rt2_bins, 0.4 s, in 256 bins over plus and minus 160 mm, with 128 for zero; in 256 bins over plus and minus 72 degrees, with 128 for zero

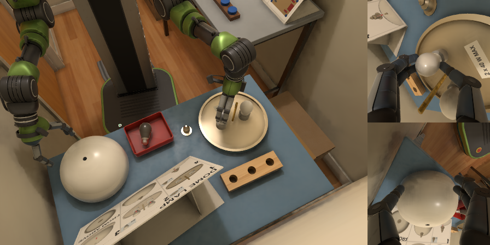R 521 -212 82, 13 20 -97, -86 51 -1, 99, tips 0 -59 146, 12 58 147, -12 58 147. L 525 350 80, 47 -31 -82, -69 44 -57, 38, tips 0 29 144, 12 -27 147, -12 -26 146. Base. Camera 933 168 868, -46 5 -89, 20 98 -5

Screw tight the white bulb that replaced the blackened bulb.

0 128 128 128 128 128 128 55 128 128 128 128 128 128 128 128 128 128 128 128 128 128 127 208 128 128 128 128 128 128 128 128 128 128 128 128
